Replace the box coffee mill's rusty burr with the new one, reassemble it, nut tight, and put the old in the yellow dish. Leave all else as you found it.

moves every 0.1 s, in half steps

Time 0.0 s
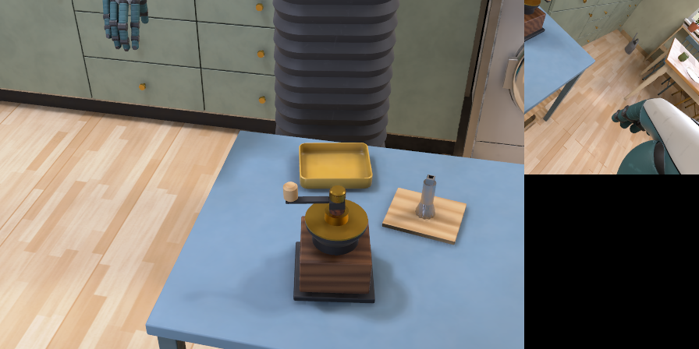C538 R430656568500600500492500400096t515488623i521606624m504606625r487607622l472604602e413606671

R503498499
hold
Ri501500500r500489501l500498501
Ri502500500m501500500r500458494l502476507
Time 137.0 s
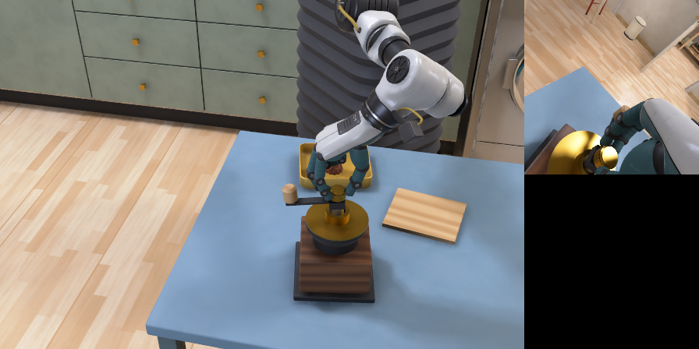C538 R523679465500600500400500501020t514527624i524563626m506563626r490542556l478542551e542636546

R505496504502480501500t501496500i500504500m500503500
R503496503500444500500t501492500i500510500m500509499r500499502l500499501
R500496504500422500500t501495500i499510499m500510499r500499504l501498503
R500494504500410500500i500506499l500498505
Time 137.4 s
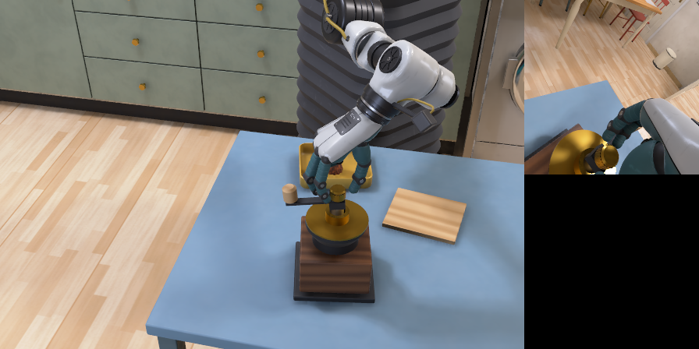C538 R523680465499600500407499463037t515521624i524573625m506573625r490541559l479540553e536645552

R500496504501398498500i500501500m500502500r500499506l500499505
R499496504501388498500m500499500l500500502
R499496504500384500500m500498500r500500504l501500502
R501494503500382500500r500500502
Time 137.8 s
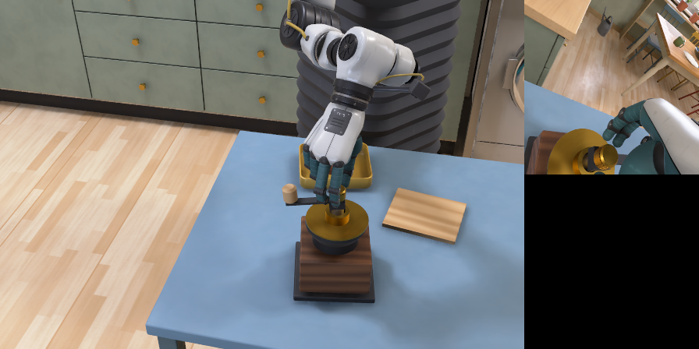C538 R523680465499600501458500409037t515521624i524573625m506573625r490540564l479539557e517654562

R504494501501382498500r500500502l500500502
R502494501501382498500
R501496503501392498500l500500501
R499496502501402496500
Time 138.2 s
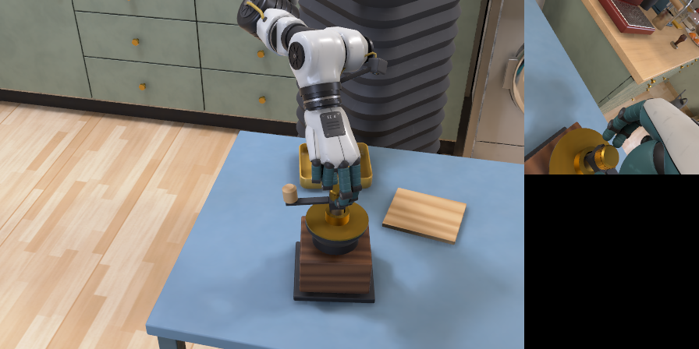C538 R523680466498600501534501406037t515521624i524573625m506572625r490540566l478539559e497648564

R500496500501408496500
R500492500500410496500
R500494500501412498500i500499500
R500494500501416498500t500504500i500495500m500496500
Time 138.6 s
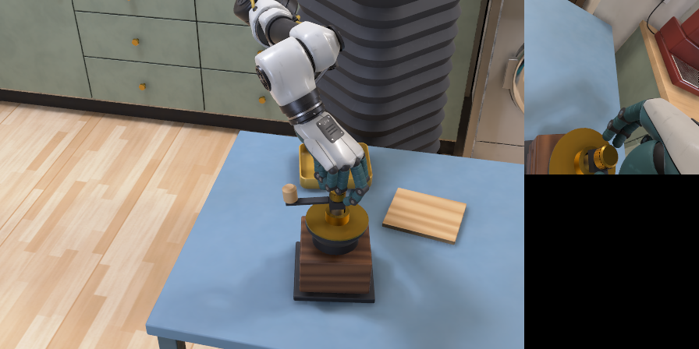C538 R523680465498600500582501442036t515521624i524572625m506572625r490540566l478539559e496639558

R502496501501422498500
R503496503501436498500t500504500i500495500m500496500
R504496506500454500500t500503500i500495500m500496500
R502494507500474500500t500503500i500495500m500496500
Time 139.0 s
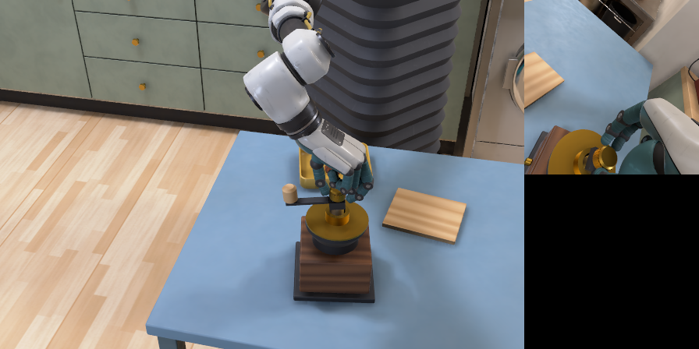C538 R523680465500600500598500478026t515525624i524565625m506567625r490540566l478539559e508631547

R500494506500488500500t499500500i500495500m500496500
Rt500498500i500495500m500496500
Rm500496500
Ri500500499m500496500
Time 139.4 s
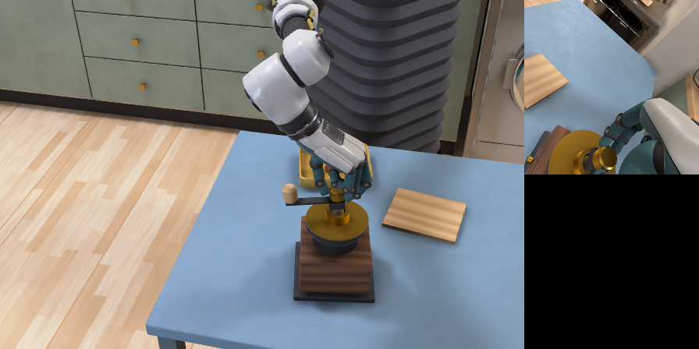C538 R523679465500600501598500482023t515524624i524562626m506562625r490540566l478539559e510628545

Rm500495500
Rt500504499i499496499m500499499
Rt500510498i499493499m500497498r500501498l501500499
Rt501514497i499491498m500495497r500500497l501500497
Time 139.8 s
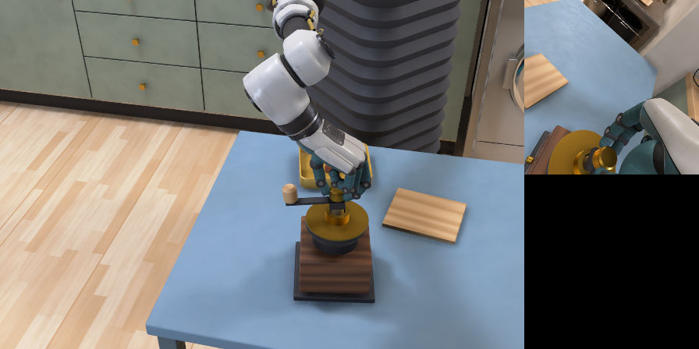C538 R523680465500600501598500481020t515526624i524561626m506561625r490541565l479539558e510628545

R498496506499514502500t501510498i499493498m500496498r500500497
R499496504499536502500r500500497l501500497
R498496506499556502500i498492498m499495498r500500497
R498496506498574499500t501511498r500500497l500500498
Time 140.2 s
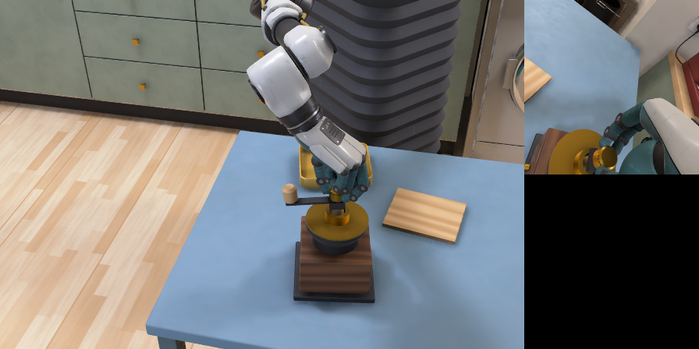C538 R523680465499600501590501456019t514527624i524561626m506561625r490540561l479540555e503635551

R500496506498586499500t502512497i498491497m500494498r500500497l500500498
R500496504498590499500t503512497i498490496m500493497l500500498
R502496505498590499500r500501497l500501498
R502496505498592499500
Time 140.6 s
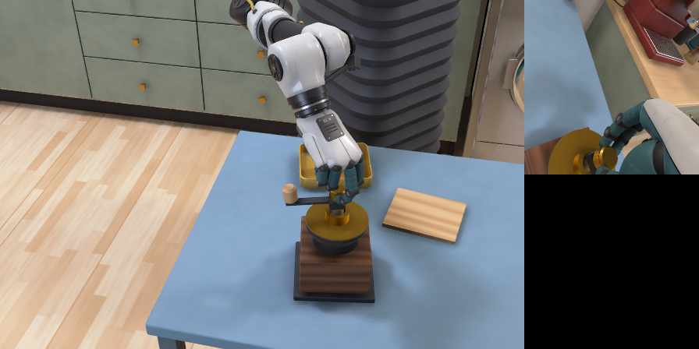C538 R523680465500600500549501413018t514528624i524561625m506561625r490541558l479540552e493643562

R502496505499598502500i498490497l500501499
R502496505499606502500r499501499l500501499
R502496505499612502500
R502496505499616502500
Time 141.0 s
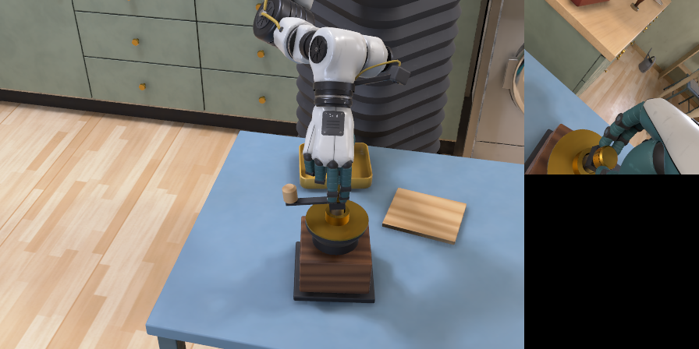C538 R523680465500600500479500402018t514528624i524561626m506561625r490542557l478541551e504652564

R502496505499620502500t504512497r500502499
R502496505499620502500
R504496506499616502500
R505496504499612502500
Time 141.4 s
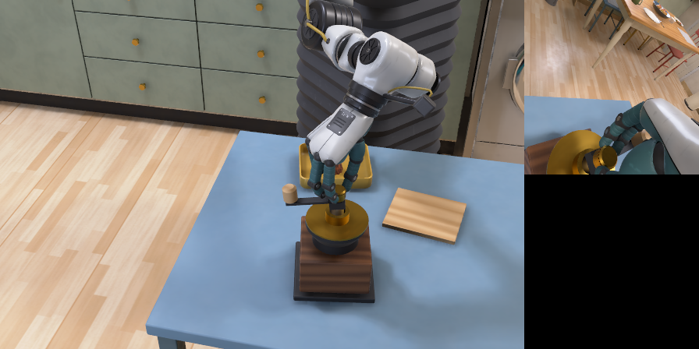C538 R523680465500600500415500447018t515528624i524561626m506561625r490543556l478541551e527651557

R505496504499600502500
R505496504499586502500t502511497m500494498
R505496504500564500500t501505499i499496499m500497499
R505494504500544500500t501500500i500501500m500501500
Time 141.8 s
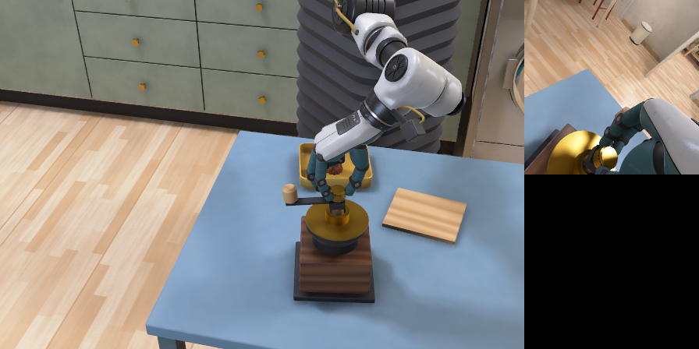C538 R523680465500600500400500497019t514528624i524561626m506562625r490543556l478541551e541638547

R505496504500508500500t501497500i500503500m500502500
R505496504502470501500t501495500i500504500m500504500
R502496505502436501500t500492500i500511499m500509499r500499502l500499502
R500496504500416500500t500496500i499511499m500510499r500500504l500498505
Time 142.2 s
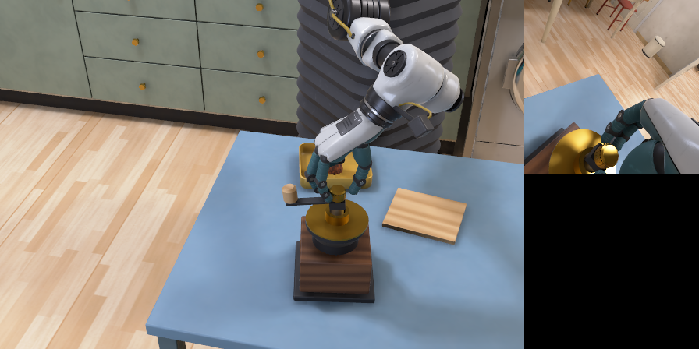C538 R523680465499600501404499474033t515522624i524570625m506570625r490542557l478541552e539642550

R499496504500404500500i499507500m500507500r500499504l500499504
R499496502501394498500i500501500m500501500r500497504
R501494503501388498500i500498500m500499501r500497504l501500502
R501496503501382498500t500500501r500499505
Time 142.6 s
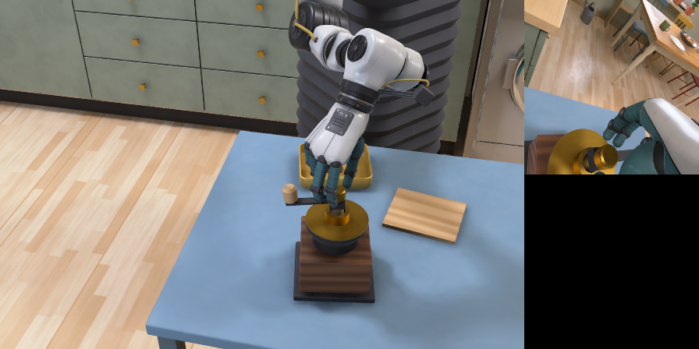C538 R523680465499600501446500416037t515521624i524573625m506573625r490540563l478540556e521654560

R501496503500382500500
R501494503501382498500r500500502l500500502
R501494503501386498500r500500501
R501494503500396496500
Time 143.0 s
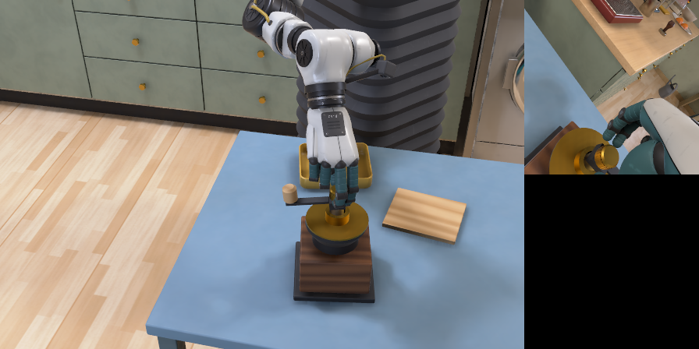C538 R523680465498600501523501403037t515521625i524572625m506573626r490540566l478540558e499649564

R500496500500404496500l500500501
R500494500501408496500
R500494500501412498500
R500494500501414498500t500506500i500496500m500495500l501499501
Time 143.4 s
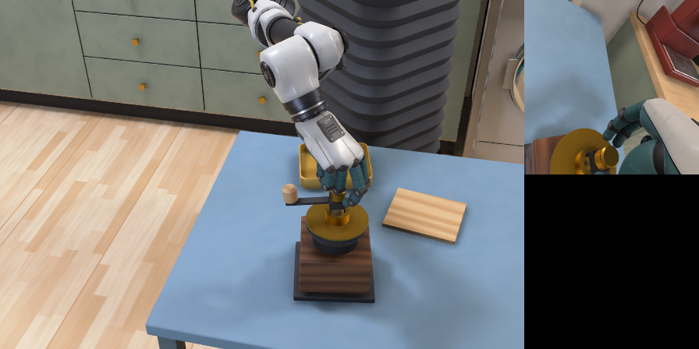C538 R523680465498600501575502434036t515521625i524572625m506573626r490540566l478540559e494641559

R500496500501418498500i500495500
R502494501501424498500t500506500m500494500
R503494503500442500500t500506500i500495500m500494500
R504494506500460500500t500505500i500495500m500494500
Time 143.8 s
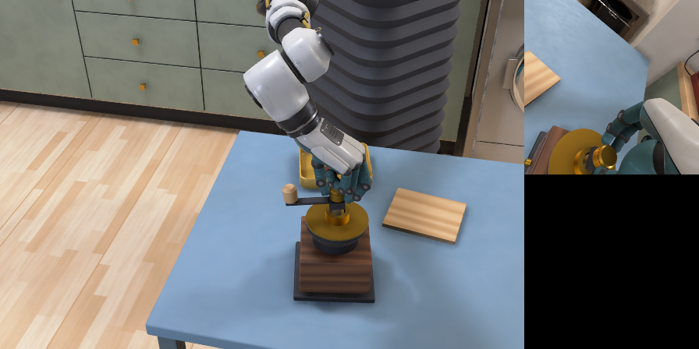C538 R523680465499600501597501475023t515527625i524566625m506565626r490540566l479539560e506632548

R502496507500478500500t500501499i500495500m500494499
Ri500495500m500494500
R500496504i500495500m500499500
Rt500509498i500499499m500498498l500500499
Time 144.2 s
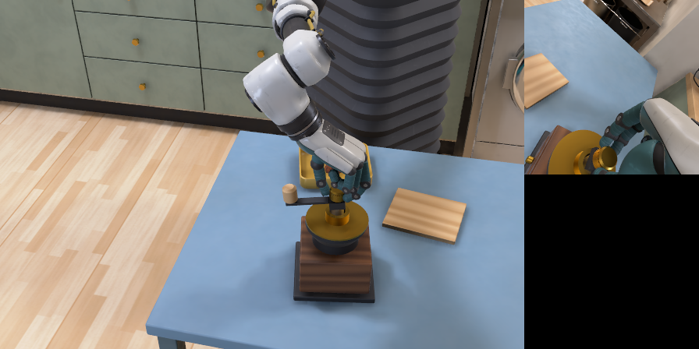C538 R524680465500600501598500482021t516526625i524562626m506562626r490540566l479539560e510629545

Rt500516496i499497498m500496497r500500497l500500498
Rm500495498l501500497
R502494505500504500500t501514497i499495499r500500497
R500494504499520502500t501513497r500500497l501501497
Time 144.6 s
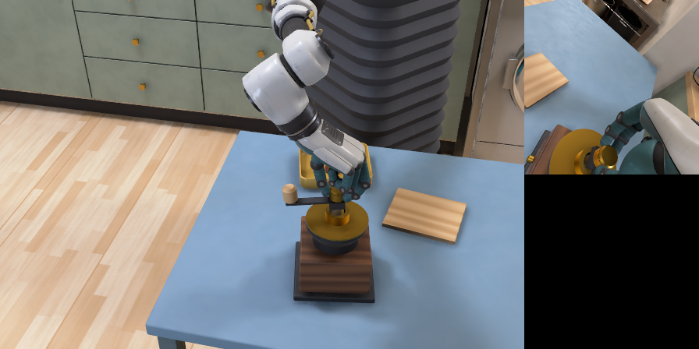C538 R523680465499600501598501479019t515528624i524563625m506562626r490540563l479539557e510629545

R500496504497540501500m500493497r500500497
R500496504497562501500i499494498r500500497l500500498
R500496504498578499500t501514496r500500497l500500498
R502496505500588500500t502517496i499493498m499492497l500500498
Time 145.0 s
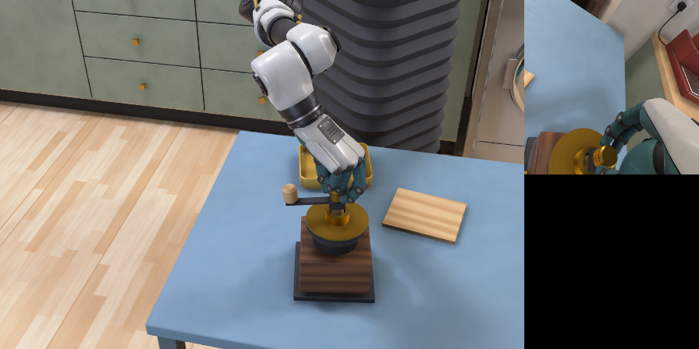C538 R523680465499600500580501440019t515529624i524563625m506562625r490540559l479540554e498638555

R502496505499590497500t502517495r500501498l500501498
R503496503498590499500l500501498
R503496503498594499500m500491496r499501498
R503496503500602500500
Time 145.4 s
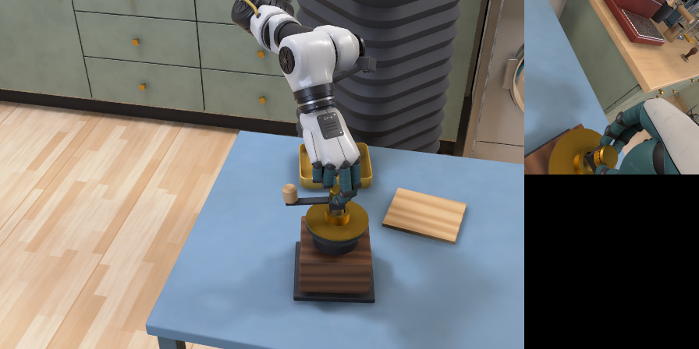C538 R523680465500600500529500404018t514529624i524563625m506563626r490541557l479541552e494646564

R503496503500608500500
R504496501499614502500t504516496i498492497m500490496r500502499l500501499
R504496501499618502500
R503496503501618503500
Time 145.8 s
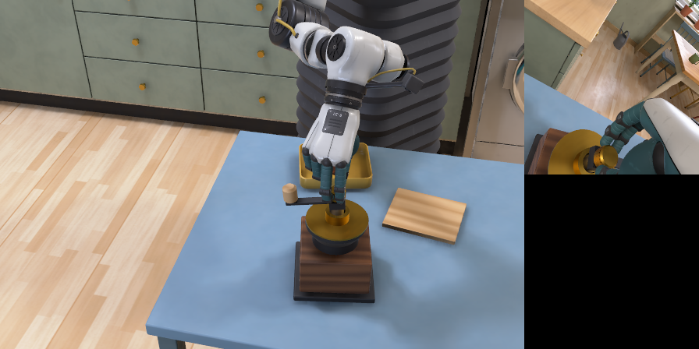C538 R523680465500600500454500411019t514529625i524562625m506563626r490542556l478542551e512654563

R503496503501618503500
R503496503501614503500
R503496503501610503500
R503496503502596501500
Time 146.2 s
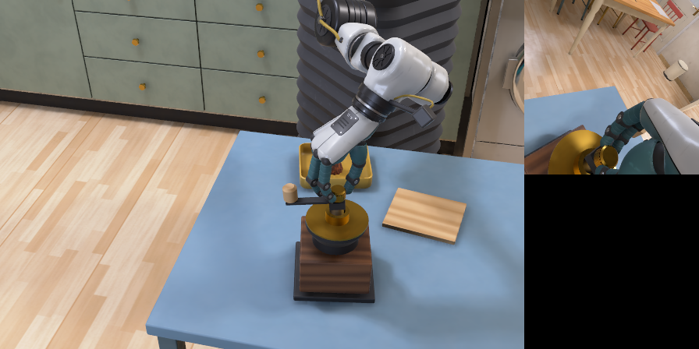C538 R523680465500600500405500468018t514529625i524562625m506563626r490542556l478542551e533648554

R502496505502580501500t503513497i499495499m500493497
R502496505502558501500t501504499i500498500m500497499
R504494506502536501500t500499500i500501500m500501500
R502496505502496501500t500497500i500503500m500503500
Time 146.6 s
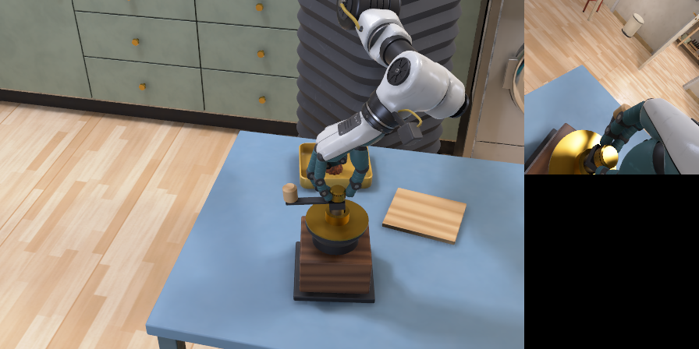C538 R523680465500600500400500502021t514528625i524564625m506565626r490542556l478542551e542635546

R502496505500458500500t501495500i500505500m500504500
R500496504500428500500t501492500i500510500m500509499r500500503l500499504
R500494504500414500500t501495500i500507500r500499504l500499503
R500496504500402500500i500503500m500504500r500498507l501498505
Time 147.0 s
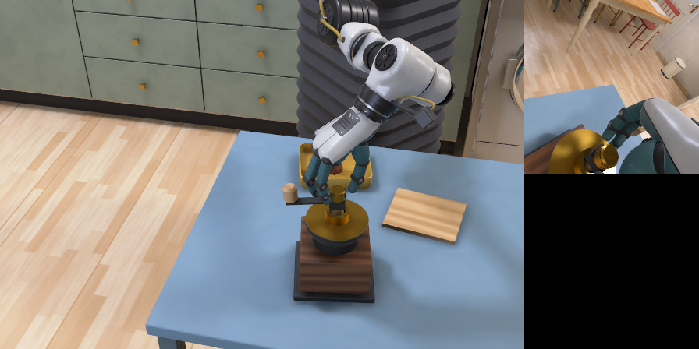C538 R523680465499600500411500454037t515521625i524573625m506574625r490542559l478541554e534647553

R500496504500392500500r500500504l500500503
R501496503500384500500m500499500r500500504l500500503
R501496503501380498500r500500502l500500502
R501496503501382498500r500500502
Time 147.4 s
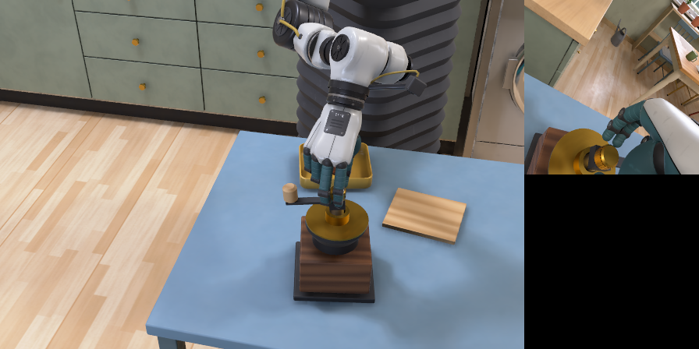C538 R523680465499600501470500405037t515521625i524572625m506573625r490541564l478540558e513654563

R501494503501382498500r500500502l500500501
R501494503501388498500r500499501l501500501
R502494501501398498500r500499501
R500496500501406496500
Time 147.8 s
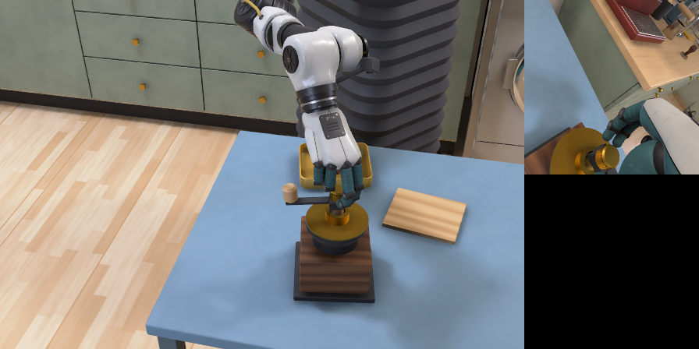C538 R523680466498600501543502410037t515521625i524572625m506573625r490540566l479540559e495646564

R500494500501410496500l500499501
R498494499501412496500
R499494502501416498500t500506500i500495500m500495500
R501496503501418498500
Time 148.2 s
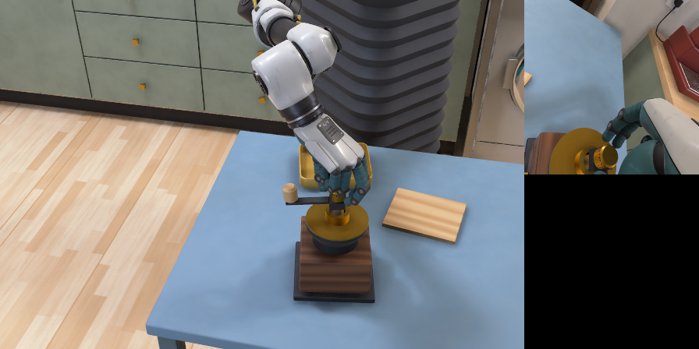C538 R523680465499600501586501449031t515524625i524569625m506570625r490540566l479539559e497638556

R503496503501428498500t500506500i500495500m500495500
R503494503501446498500t500506500i500495500m500495500
R502494505500466500500t500505500i500495500m500495500
Rt500500499i500495500m500495500
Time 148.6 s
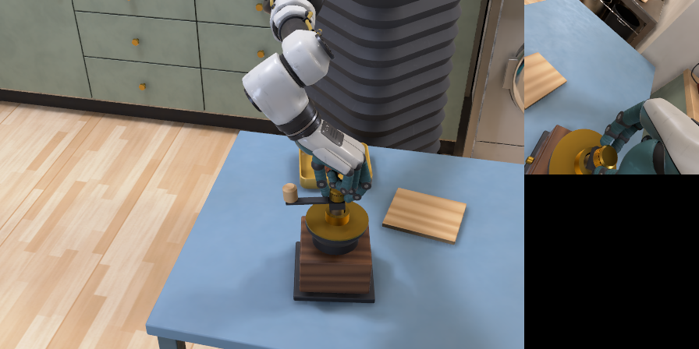C538 R523680465500600501598500480021t515528625i524564626m506564625r490540566l479539559e509630546

R502494505497494501500i500494500m500495500
Ri500499500m500497500
R500496504500500500500t500510498i499498499m500499499
Rt501517497i499496498m500497498r500500497l501501498
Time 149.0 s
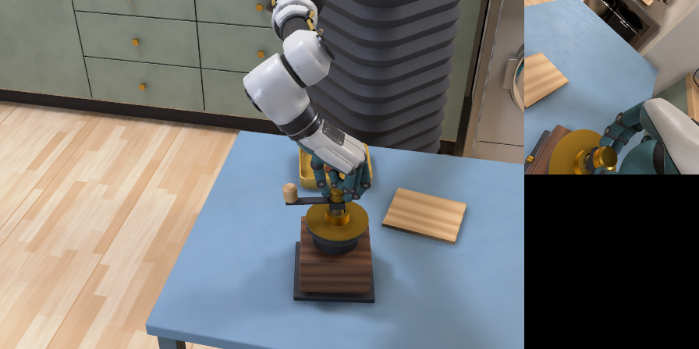C538 R523680465500600501598500481020t515528624i524562626m506562625r490540566l479539559e510629545

Rt501520495i499493497m500494497
Ri499492497r500500497l501500497
R503496503499516502500t501517495m499493497r500500497l500500498
R500496504499538502500r500500497l500500498
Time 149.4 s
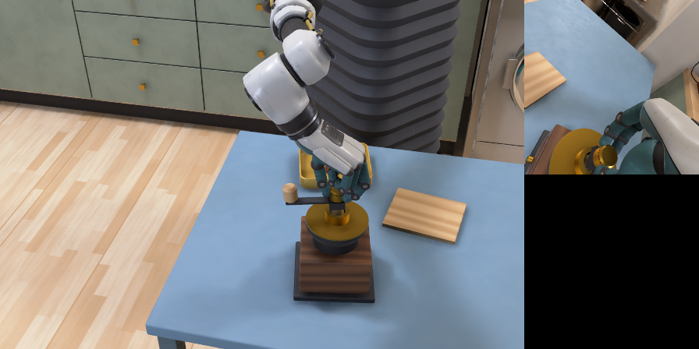C538 R523680465499600501597501475018t515529624i525562625m506562625r490540562l479539556e509630546

R500494504497558501500i498492498r500500497l500500498
R500496504498574499500
R500496504498584499500t502517495r500501497l500501498
R503496503498590499500
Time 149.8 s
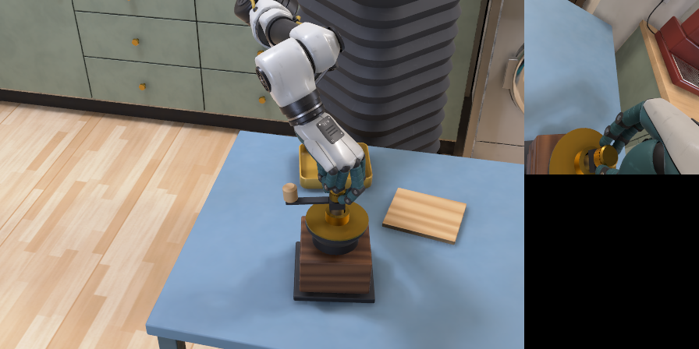C538 R523680465499600500572501431018t514530624i524562626m506562625r490541559l479540554e496640557

R503496503498592499500t503516495l500501498
R503496503498594499500r499501498l500501498
R503496503500600500500
R503496503500606500500
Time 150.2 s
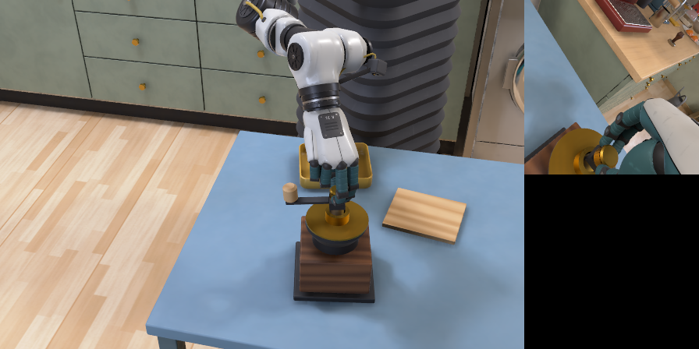C538 R523680465499600501514501401018t515530624i524562626m506563625r490541556l478541551e496648565

R503496503500612500500i498491497m500492497r500502499
R503496503499616502500
R501496503499618502500
R503496503501620503500
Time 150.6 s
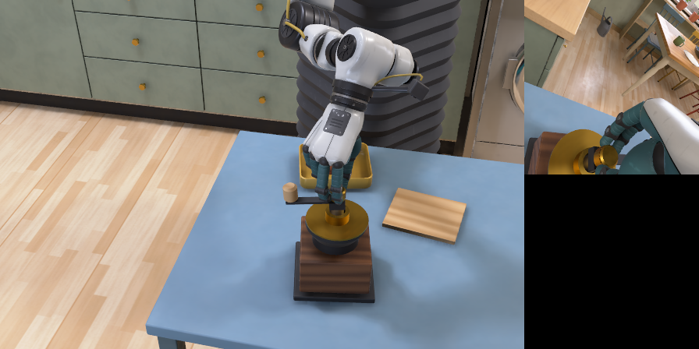C538 R523680465500600500440500420018t515529624i524562626m506562625r490543556l478541551e516654562

R503496503502616501500
R503496503502610501500
R503496503501600503500
R502496505501584503500t503514496i499493497m500494497
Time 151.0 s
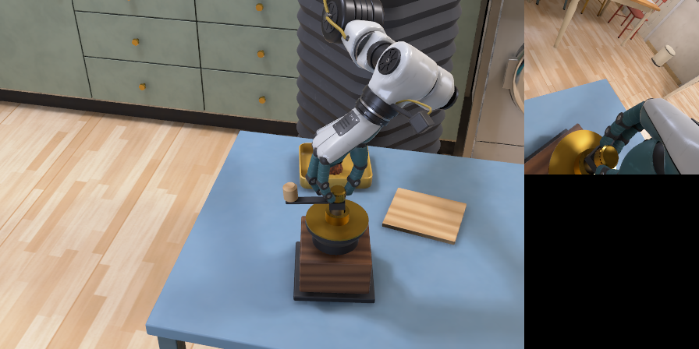C538 R523680465499600500402499479018t514529624i524562625m506562625r490543556l478541551e536645552

R502494505502562501500t501506499i500497499m500497499
R502494505502540501500t500499500i500501500m500501500
R502494505502504501500t500497500i500503500m500502500
R502496505500466500500t501495500i499505500m500504500
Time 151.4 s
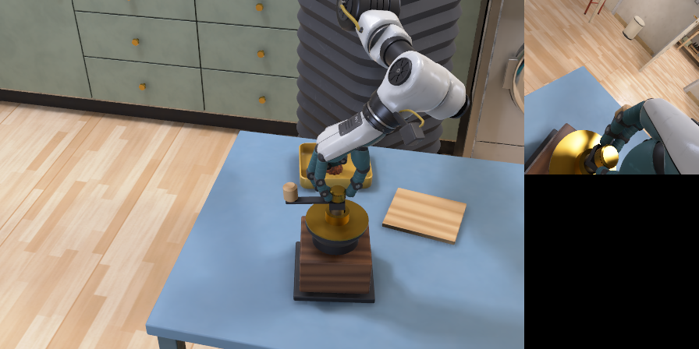C538 R523680465499600500400499497023t514527624i524565625m506565626r490543556l478541551e542635546

R502496505501434498500t501492500i499510500m500509500r500498504l500499502
R500496504501416498500t501495500i500508500m500509499l501498505
R500496504502404501500i500504500m500504500r500498507l500499504
R499498504500394500500
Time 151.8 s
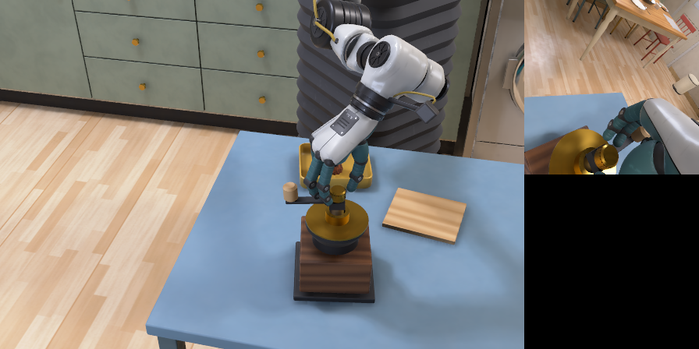C538 R523680465499600501419500442037t515521624i524573625m506573625r490541562l478540556e531650556

R500496504500386500500r500500503l500500502
R500496504501382498500r500500502
R501496503501380498500r500500502
R501496503501382498500r500500502l500500502
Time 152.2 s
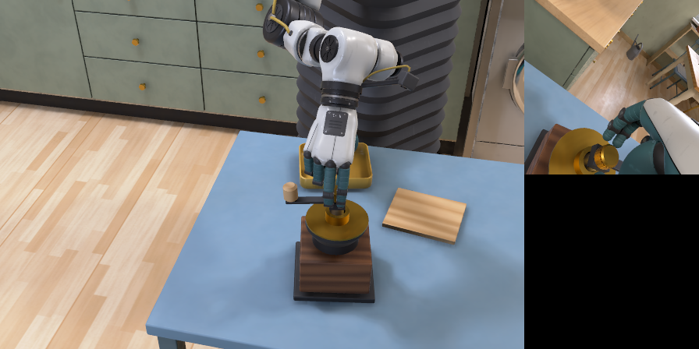C538 R523680465499600501486500401036t515521624i523573625m506573626r490540565l478540557e509654564

R501494503501384498500
R501494503501396498500
R500494500501404496500l501500501
R500496500501410496500
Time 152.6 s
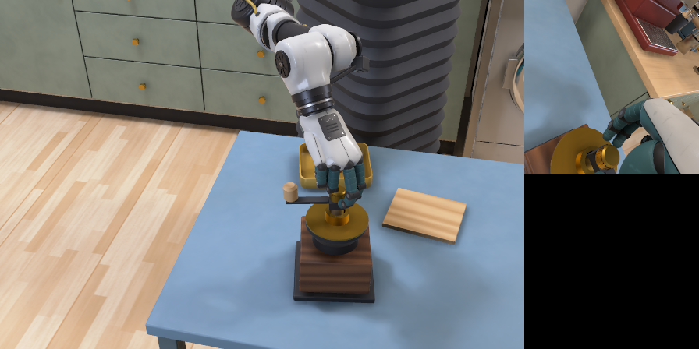C538 R523680465498600501554502416036t515521624i523573625m506573626r490541566l479540559e494645563

R500494500501412496500l501499501
R500496500501414498500t500505500i500495500m500494500
R500494500501418498500
R501496503501426498500t500505500i500495500m500494500
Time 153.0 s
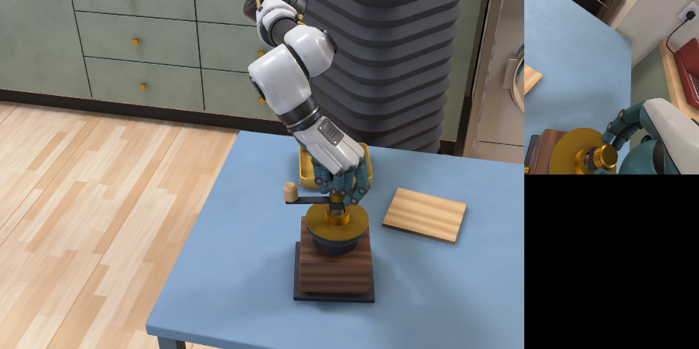C538 R523680465499600501591501459027t515525624i523568625m506567626r490541566l479539560e500637553

R502494505501444498500t500504500i500495500m500494500
R504496506500462500500t500504500i500495500m500494500
R502494505499480502500t500499500i500495500m500494500
Ri500495500m500494500
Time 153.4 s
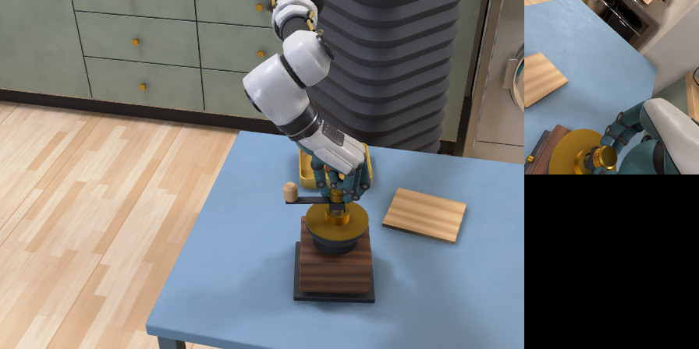C538 R523680465499600501598501481021t516526625i524563626m506562626r490541566l479539560e510629545

Rm500499499
Rt500509498i500498499m500497498l500500499
Rt501515497i499496498m500495497r500500497l500500498
R498496506498512499500t501517496i499495498m500493497l501500497
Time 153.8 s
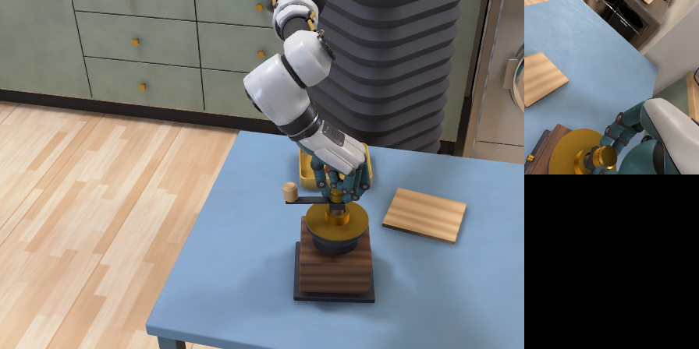C538 R523680465499600501598501481019t516528624i524562625m506561626r490541564l479539558e510629545

R500496504498532499500t500512497m500494497r500500497
R500496504500554500500r500500497l501501497
R500496504500572500500t501512497i499494498m500493497r500500497
R500496504500498500500r500500497l500500498
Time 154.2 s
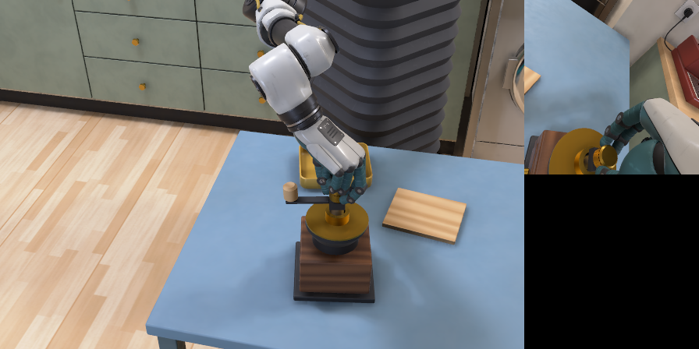C538 R523680465499600501585501447018t514529624i524562625m506562626r490540561l479540555e500637554

Rr500500497l500500498
Rt502510498l500500498
Rt501511497r500501497l500501498
hold
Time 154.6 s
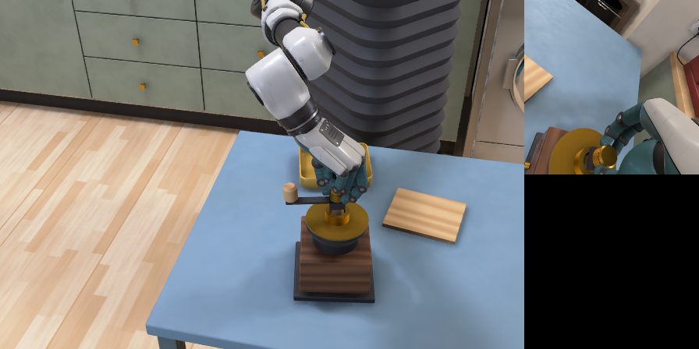C538 R523680465499600501593501463018t516528624i524562625m506561625r490541557l479540552e503635550

hold
R500496504498516499500t500512497r499501499l500501499
R500496506498538499500t500514496i499493498
R499496508498560499500t501512496i499494498r500501499l500501499
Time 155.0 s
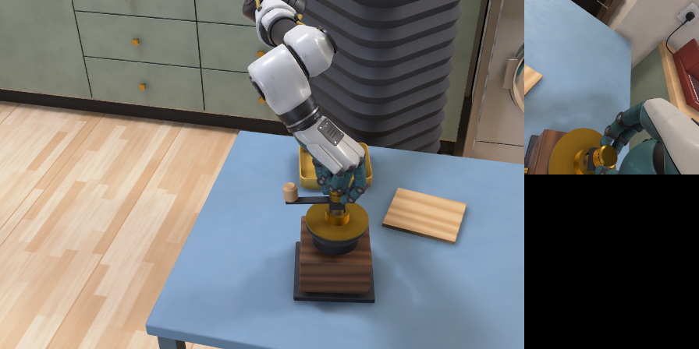C538 R523680465499600500586501449018t514529624i524562625m506562626r490542556l478541551e500637554

R502496507499576497500t502513496i499493498m500492497r500502499
R502496505499584497500t503514496i498492498m499490496
R502496505500590500500
R502496505500592500500t504514497
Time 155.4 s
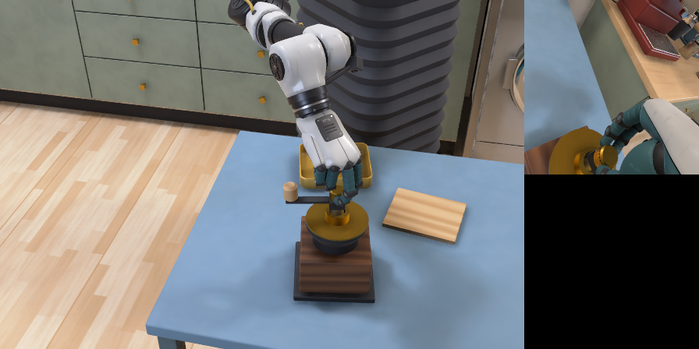C538 R523680465500600500544500410018t514529624i524562626m506562626r490543556l478542551e492643563

R502496505500598500500t504514496i499491497
R502496505500604500500
R503496503500606500500
R503496503499606502500
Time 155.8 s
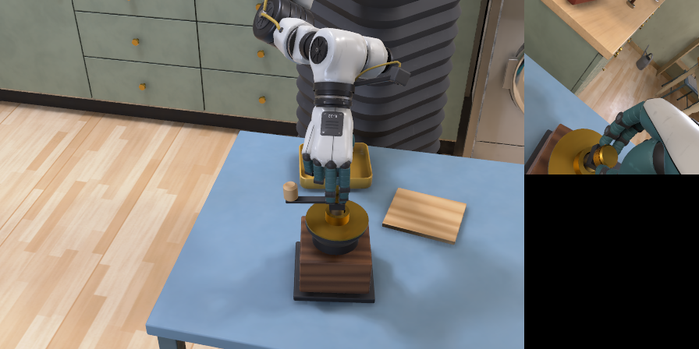C538 R523680465501600500476500403018t515529624i524562625m506562626r490543556l478542551e504653565

R503496503501606503500
R503494503502606501500
R503494503502606501500
R503494503501604503500
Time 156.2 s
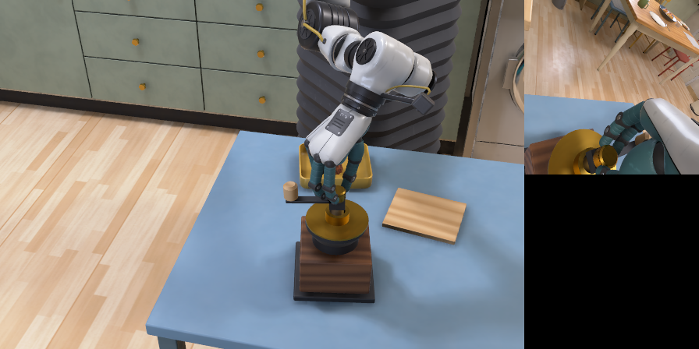C538 R523680465501600500418501443017t514529624i524561625m506561626r490543556l478542551e525652558

R505494504501592503500
R504494506501574503500t507515496
R500496504500474500500
hold
